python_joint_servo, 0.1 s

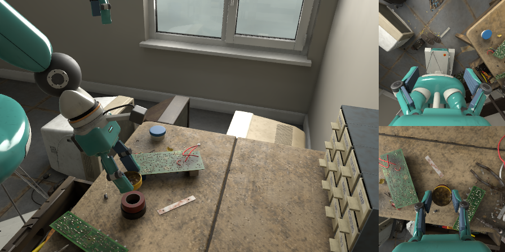R joints 39 5 123 -42 17 28, 386 -500 98, 35 -24 -90, -57 -82 0, 45. L joints -36 41 57 -16 94 37, 490 -24 290, 0 0 -100, 0 -100 0, 96. Torso joints 446. Camera 258 -957 512, 42 73 -54, 87 -49 2
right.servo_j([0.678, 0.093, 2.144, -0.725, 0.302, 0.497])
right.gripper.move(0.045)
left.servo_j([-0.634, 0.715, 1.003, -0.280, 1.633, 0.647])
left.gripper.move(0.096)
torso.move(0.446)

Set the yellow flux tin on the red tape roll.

right.servo_j([0.678, 0.100, 2.140, -0.723, 0.308, 0.496])
right.gripper.move(0.042)
left.servo_j([-0.635, 0.714, 1.006, -0.280, 1.632, 0.647])
